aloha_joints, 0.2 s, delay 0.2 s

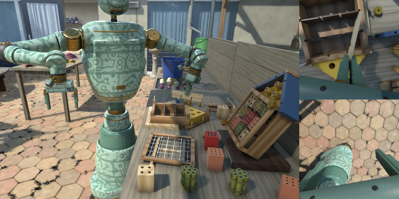R joints 62 75 -68 128 111 -105 97, 346 -330 164, 0 0 -100, -20 -98 1, 110. L joints 45 67 -45 111 128 -120 119, 367 337 157, -19 -15 -97, -63 78 0, 5. Torso joints 383. Base. Camera 1301 -296 514, -87 37 -34, 39 92 1
[0.790, 1.162, -0.791, 1.946, 2.227, -2.101, 2.070, 0.04, 1.085, 1.315, -1.195, 2.235, 1.929, -1.839, 1.686, 1.00, 0.383, 0.000, 0.000, 0.000]

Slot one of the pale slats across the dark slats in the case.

[0.863, 1.014, -0.884, 2.031, 2.126, -2.023, 2.532, 0.00, 1.085, 1.315, -1.194, 2.236, 1.931, -1.839, 1.687, 1.00, 0.383, 0.000, 0.000, -0.001]
